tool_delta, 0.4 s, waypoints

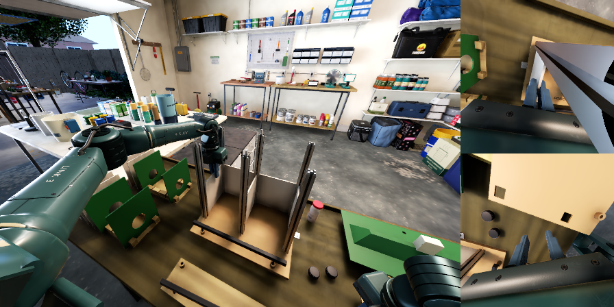R 279 462 82, 0 100 1, 14 1 -99, 34. L -64 403 511, 8 100 -4, 91 -9 -42, 5. Base. Head 19 31. Camera 571, 0 51 86, 100 0 0

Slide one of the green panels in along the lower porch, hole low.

R500500500 L500500504499500500515 B500500500
